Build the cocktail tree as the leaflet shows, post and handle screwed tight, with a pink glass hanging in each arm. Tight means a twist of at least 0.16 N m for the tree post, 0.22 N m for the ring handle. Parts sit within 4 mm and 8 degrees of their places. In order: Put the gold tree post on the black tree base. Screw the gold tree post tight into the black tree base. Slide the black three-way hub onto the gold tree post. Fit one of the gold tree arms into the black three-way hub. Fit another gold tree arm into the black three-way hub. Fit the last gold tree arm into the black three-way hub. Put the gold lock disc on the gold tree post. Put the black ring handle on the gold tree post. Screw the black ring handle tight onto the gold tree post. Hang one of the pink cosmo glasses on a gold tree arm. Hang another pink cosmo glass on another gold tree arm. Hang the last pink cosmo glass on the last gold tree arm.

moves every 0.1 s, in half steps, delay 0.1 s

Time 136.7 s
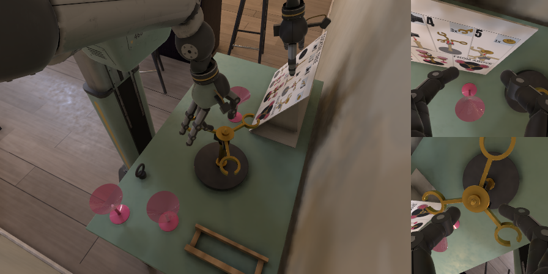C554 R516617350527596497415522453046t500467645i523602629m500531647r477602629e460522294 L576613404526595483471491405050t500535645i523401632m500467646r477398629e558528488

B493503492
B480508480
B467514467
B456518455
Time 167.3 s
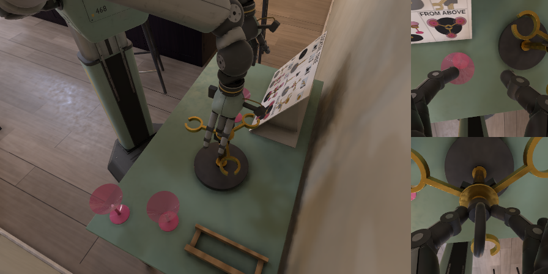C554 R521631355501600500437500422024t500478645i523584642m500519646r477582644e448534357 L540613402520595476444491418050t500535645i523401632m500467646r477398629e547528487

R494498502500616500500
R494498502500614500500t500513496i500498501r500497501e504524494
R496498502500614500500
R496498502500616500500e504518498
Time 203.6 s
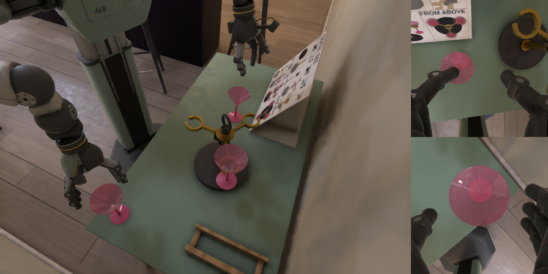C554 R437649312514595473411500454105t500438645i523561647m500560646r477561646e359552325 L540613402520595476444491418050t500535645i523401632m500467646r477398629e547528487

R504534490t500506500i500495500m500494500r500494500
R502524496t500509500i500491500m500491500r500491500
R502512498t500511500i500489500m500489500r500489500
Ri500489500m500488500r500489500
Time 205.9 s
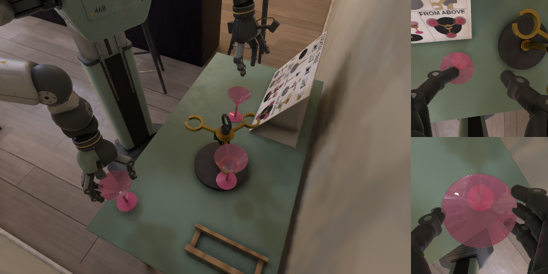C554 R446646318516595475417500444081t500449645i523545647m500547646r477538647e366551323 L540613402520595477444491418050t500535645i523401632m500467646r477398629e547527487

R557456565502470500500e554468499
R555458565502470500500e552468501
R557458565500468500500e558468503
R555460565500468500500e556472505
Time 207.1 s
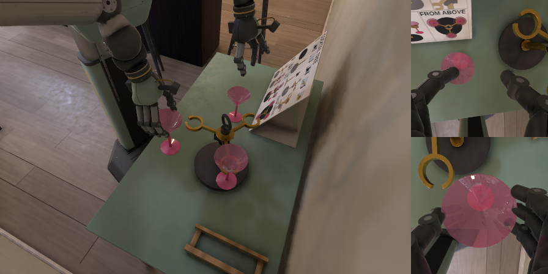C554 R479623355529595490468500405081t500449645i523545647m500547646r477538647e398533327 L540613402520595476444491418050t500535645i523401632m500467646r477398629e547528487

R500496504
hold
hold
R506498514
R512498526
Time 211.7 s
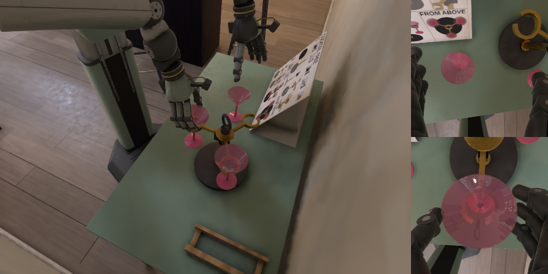C554 R497630366531595491470501405085t500446645i523547647m500549647r477540646e419536333 L540613402520595476444491418126t500576645i523426647m500426647r477426646e547528487

Rt500490500i500511500m500510500r500518500
Rt500494500i500509500m500507500r500515500
Rt500498500
Rt500501500
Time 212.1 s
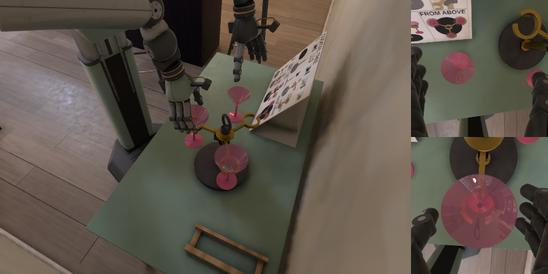C554 R497630366531595491470501405103t500438645i523558647m500558647r477557647e419536333 L540613402520595476444491418126t500576645i523426647m500426647r477426646e547528487

hold
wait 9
R496492502 L496504506500502500500t500496500i500504500m500503500r500504500
R490478502 L494516514502506498500t500493500i500507500m500507500r500507500
R478466500500502500500 L492530524504510496500t500490500i500510500m500510500r500510500
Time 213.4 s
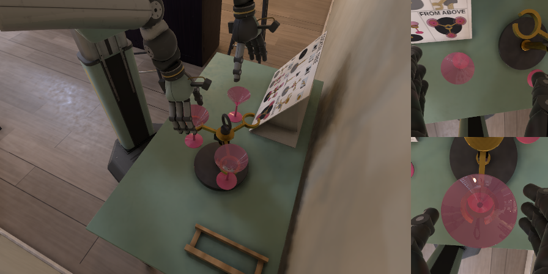C554 R497629366531595491470501405102t500439645i523559647m500559647r477558647e418535333 L540614403519595476443491418126t500574645i523428647m500428647r477428647e548529488

R462458491500504502500 L489540530504516496500t500492500i500504500m500504500r500504500
R446454479498508504500 L487546534504518496500t500495502m500502501r500502501
R429456467498512506500 L487548534506518496500t500503500i500500499m500500499r500501500
R417458459498518506500e428468493 L489550532506518496500t500501499i500503499m500504499r500504499
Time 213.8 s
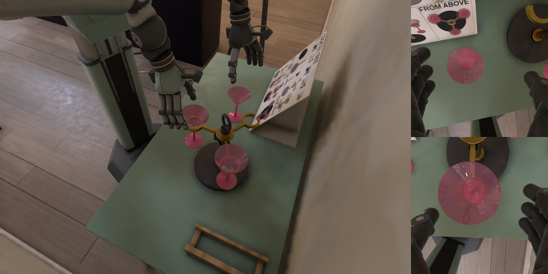C554 R488620363529595489465499406102t500439645i523559647m500559647r477558647e407530331 L538624410520595477434496425114t500566646i523434647m500434647r477434647e550534491

R415460458496520508500e430450507 L490550526504514496500t500498498m500503499r500503499
R417458459496520508500e432452513 L490552526502510496500i500503500m500503500r500503500
R417456459496518506500e422454515 L492556528502506498500t500497499i500501500r500501500
R419460459498514506500e416468513 L494546520500504500500t500492502i500506501m500506501r500506501
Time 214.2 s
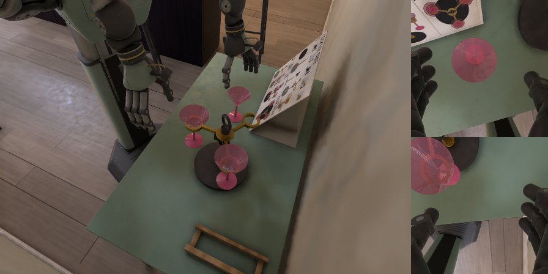C554 R470611353522596483452495412102t500439645i523559647m500559647r477558647e390520332 L536635415520596478427500432109t500564645i523438646m500438646r477438647e552540492

R419462455498510504500e410488508 L496532514t500500501i500501500m500501500r500501500
R425466457e410490512 L496518508t500498500i500502500m500501500r500501500
R435470463e422494513 Lt500501499i500498500m500498500r500498500
R452478475 L498500502m500498500
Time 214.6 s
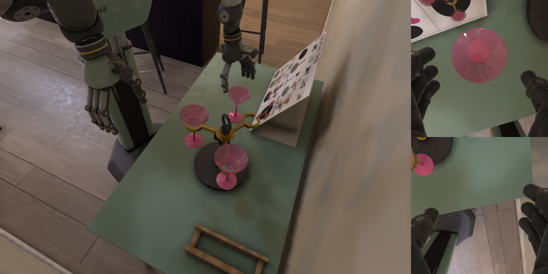C554 R453604343520596480447493415102t500439645i523559647m500559647r477558647e369517335 L536642418519596478426500433103t500562646i523440647m500441647r477441647e553543493

R466484485
R482490494 Lt500501500
hold
R498498500
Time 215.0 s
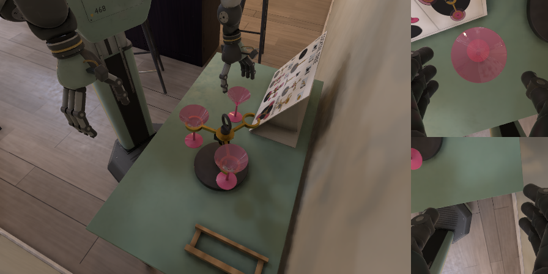C554 R447601340519596480448493415102t500439645i523559647m500559647r477558647e364519335 L536642418519596478426500433105t500562645i523439647m500439647r477439647e553543493

hold
R498498502
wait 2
L498498500
R500498502
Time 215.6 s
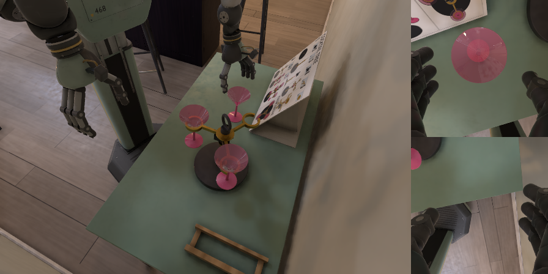C554 R447601340519596480447493415102t500439645i523559647m500559647r477558647e364519335 L536642418519596478426500433106t500563645i523439647m500439647r477439647e553543493

hold
hold
hold
L502520498
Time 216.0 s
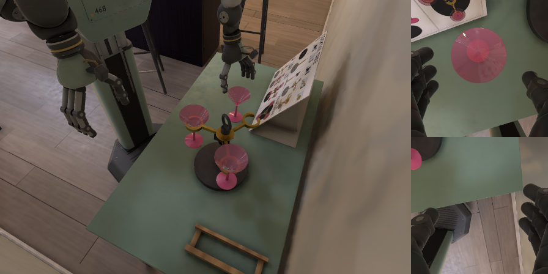C554 R447601340519596480447493415102t500439645i523559647m500559647r477558647e364519335 L536642418519596478426500433106t500563645i523439647m500439647r477439647e553543493

L508540494
L510546494
L510544492t500498500i500501500m500501500r500501500e502518478
L506534494t500494500i500505500m500505500r500504500e500514478
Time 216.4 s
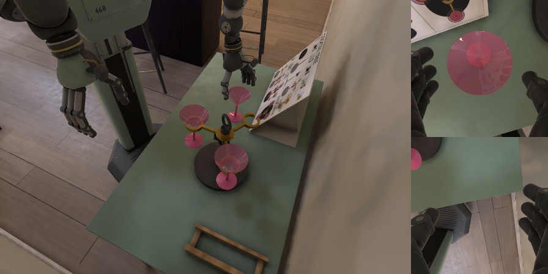C554 R448601340519596480447493415102t500439645i523559647m500559647r477558647e364519335 L538650416519596479426500433106t500563645i523439647m500439647r477439647e553547491

L504524496t500491500i500508500m500508500r500508500
L502512500t500489500i500511500m500510500r500510500
Lt500491500i500511500m500511500r500511500
L498498500i500512500m500511500r500511500
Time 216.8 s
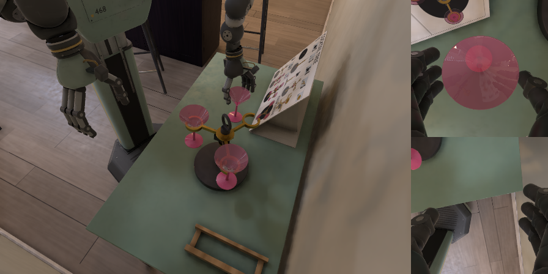C554 R447601340519596480447493415102t500439645i523559647m500559647r477558647e364519335 L539655415519596478426500433086t500553645i523449647m500449647r477449647e554549489

Lt500495500i500512500m500512500r500511500
R498498502 Lt500505500i500499500m500499500r500499500
Lt500500501i500498500m500499500r500498500
Lt500494501i500499500m500499500r500499500
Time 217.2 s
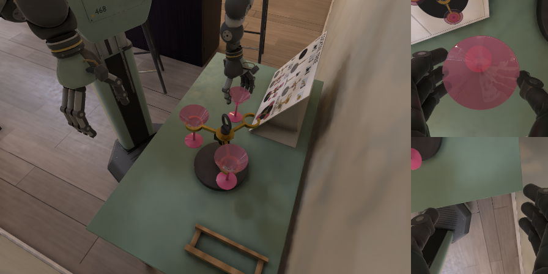C554 R447601340519596480447493415102t500439645i523559647m500559647r477558647e364519335 L539655415519596478426500433084t500555645i523454647m500453647r477454647e554549488

Lt500492501i500503500m500504500
Lt500489500i500508500m500509500r500507500
Lt500490499i500510499m500510499
Lm500510499r500506499
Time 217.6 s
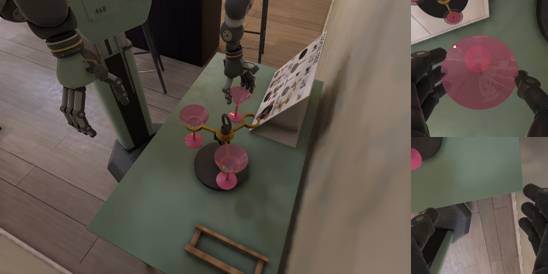C554 R447601340519596480447493415102t500439645i523559647m500559647r477558647e364519335 L539655415519596478426500433080t500551646i523455647m500454647r477459647e554549488

hold
Lt500490500i500508500m500508500
Li500507500
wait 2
L500488500
L502476496500504500500
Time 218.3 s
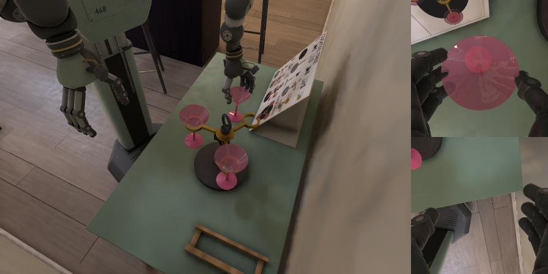C554 R447601340519596480447493415102t500439645i523559647m500559647r477558647e364519335 L539655415519596478426500433079t500552645i523455646m500455646r477462646e554549488

L504462482500510500500
L509454470502514500500
L515448458502520500500
L517446454502526500500
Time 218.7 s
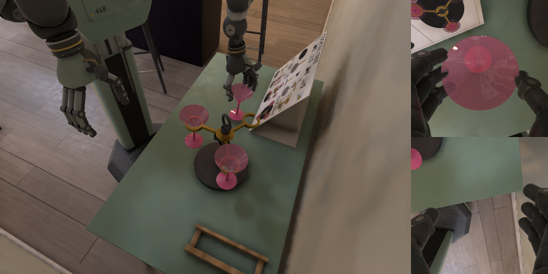C554 R447600340519596480447493415102t500439645i523559647m500559647r477558647e364519335 L540648411518596478422500438079t500552645i523455646m500455646r477462646e553546488

L517442450500528500500
L517444452500528500500
L517446452498528500500
L519446452498528500500e490474480
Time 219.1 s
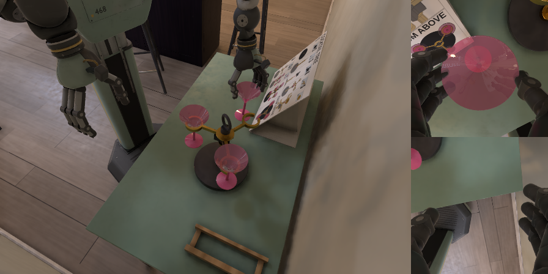C554 R447601340519596480447493415102t500439645i523559647m500559647r477558647e364519335 L544635399512596475410501457079t500552645i523455646m500455646r477462646e551539485

L519448454498526500500e490474478
L517454458498524500500e490478478
L511466470500518500500
L506476482500512500500
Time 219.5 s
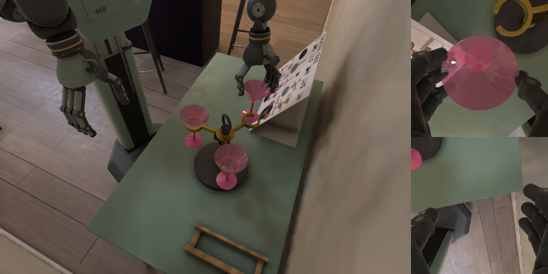C554 R447601340519596480447493415102t500439645i523559647m500559647r477558647e364519335 L548625389507596472403500475079t500552645i523455646m500455646r477462646e549534480

L502486494
L500494500498502500500
hold
hold
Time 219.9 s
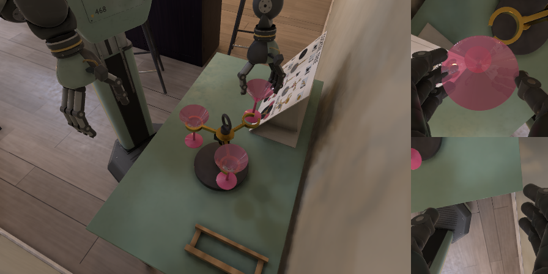C554 R447601340519596480447493415102t500439645i523559647m500559647r477558647e364519335 L549623388506596471402500479079t500552645i523455646m500455646r477462646e549534480

hold
L502498488
L508498474
L511498462
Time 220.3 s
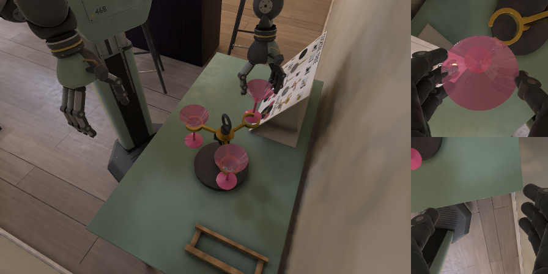C554 R447600340519596480447493415102t500439645i523559647m500559647r477558647e364519335 L549623387506596471402500479079t500552645i523455646m500455646r477462646e549534479

L509500456498500500500
L497500454
L483500458
L469502465
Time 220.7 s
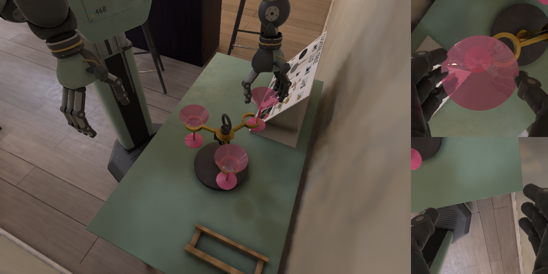C554 R447601340519596480447493415102t500439645i523559647m500559647r477558647e364519335 L551623377506596471402499479079t500552645i523455646m500455646r477462646e548534471

L464506475
L468512481
L478518488
L488522496
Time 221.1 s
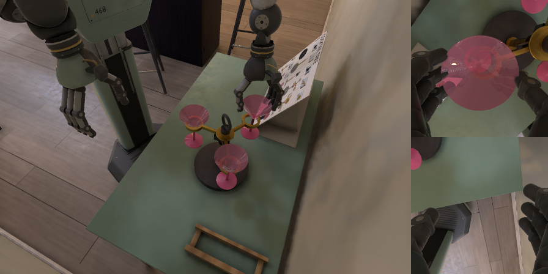C554 R447601340519596480447493415102t500439645i523559647m500559647r477558647e364519335 L544626370506595471402500479079t500552645i523455646m500455646r477462646e546535463

L496522502
L500516504
L500510502
L498506502
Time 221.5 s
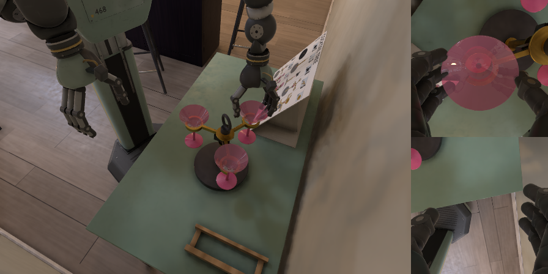C554 R447601340519596480447493415102t500439645i523559647m500559647r477558647e364519335 L543630370506595471402500479079t500552645i523455646m500455646r477462646e546538462

hold
hold
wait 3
L500498504
hold
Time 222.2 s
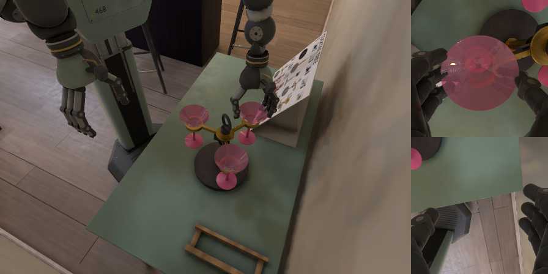C554 R447601340519596480447493415102t500439645i523559647m500559647r477558647e364519335 L543631370506595471402499479079t500551645i523455646m500455646r477462646e546538462

hold
L500500504t500492500i500506500m500506500
Lt500497500i500502500m500502500
Lt500501500i500499500m500499500
Lr500499500
Lt500501500i500499500m500499500r500498500
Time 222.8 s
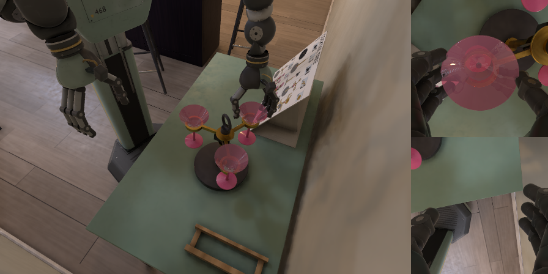C554 R447601340519596480447493415102t500439645i523559647m500559647r477558647e364519335 L543631370506595471402499479081t500553645i523455646m500454647r477462646e546538462

Lt500501500i500499500m500499500
Lt500503500i500496500m500497500r500496500
Lt500506500i500493500m500493500r500491500
Lt500508500i500490500m500490500r500485500
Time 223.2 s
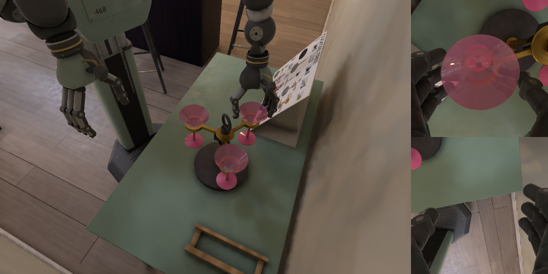C554 R447601340519596480447493415102t500439645i523559647m500559647r477558647e364519335 L543631370506595471402499479085t500555645i523452647m500452647r477459646e546538462

Lt500508500i500490500m500490500r500483500
Lt500504500m500493500
Lt500501500r500493500
Lt500499500
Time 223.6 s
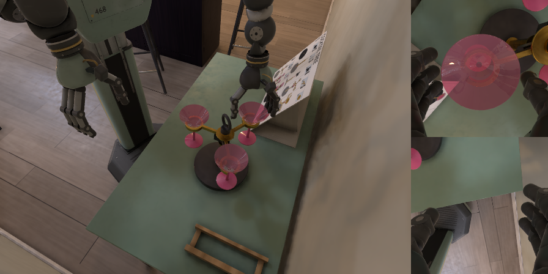C554 R447601340519596480447493415102t500439645i523559647m500559647r477558647e364519335 L543631370506595471402500479101t500562645i523442647m500443647r477444646e546538462

hold
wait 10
L500496502
L498484506
L498472514
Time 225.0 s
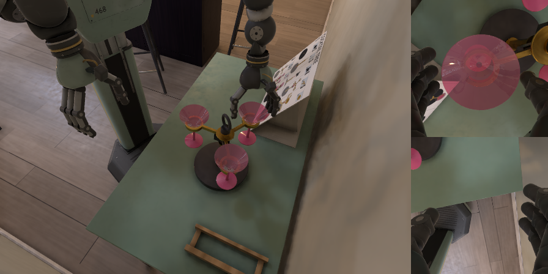C554 R447601340519596480447493415102t500439645i523559647m500559647r477558647e364519335 L543630370506595471402500479101t500560645i523441647m500441647r477441646e546537462

L495464532502502498500
L495464552504504494500
L493466570506506488500
L489468584510508482500
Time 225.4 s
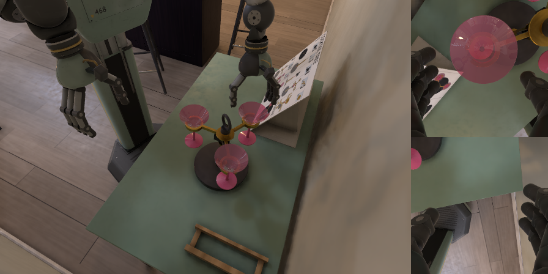C554 R447601340519596480447493415102t500439645i523559647m500559647r477558647e364519335 L542623380510596473402505482101t500560645i523441647m500441647r477441646e547532471

L488470588512510482500e493462542
L492474590510508484500e495468548
L494476590508506490500e499480560
L496478590504504494500
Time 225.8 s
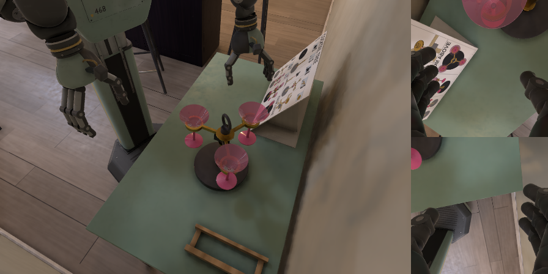C554 R447601340519596480447493415102t500439645i523559647m500559647r477558647e364519335 L540617400519596479402517488101t500560645i523441647m500441647r477441646e546526483

L499482580
L499484568502500500500
L499490548
L499494530
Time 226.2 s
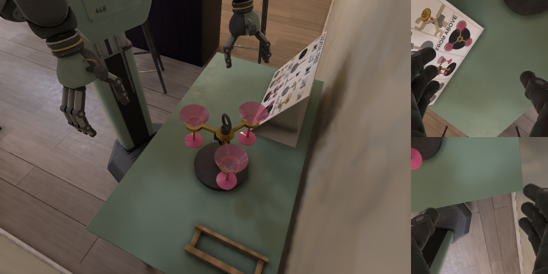C554 R447600340519596480447493415102t500439645i523559647m500559647r477558647e364519335 L540614414520596479402518489101t500560645i523441647m500441647r477441646e546527497

L498496514
hold
hold
hold
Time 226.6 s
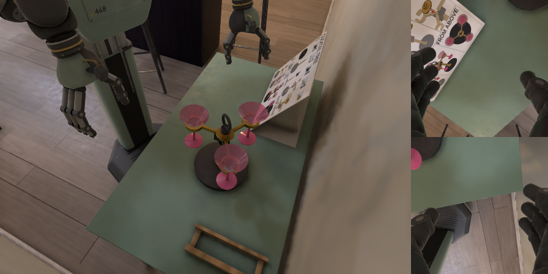C554 R447601340519596480447493415102t500439645i523559647m500559647r477558647e364519335 L540613416520596480402518489101t500560645i523441647m500441647r477441646e546527499

hold
hold
hold
hold
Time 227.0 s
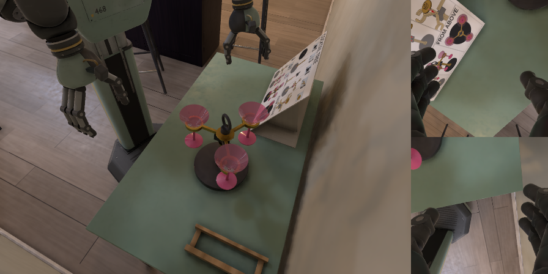C554 R447601340519596480447493415102t500439645i523559647m500559647r477558647e364519335 L540613416520596480402518489101t500560645i523441647m500441647r477441646e546527499

hold
hold
hold
hold
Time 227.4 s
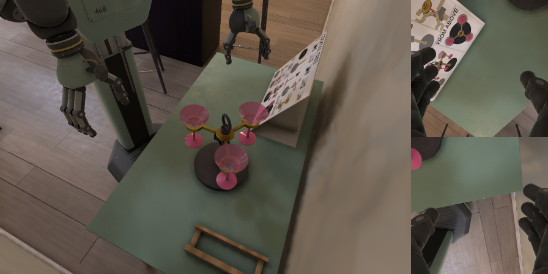C554 R447601340519596480447493415102t500439645i523559647m500559647r477558647e364519335 L540613416520596480402518489101t500560645i523441647m500441647r477441646e546527499

done
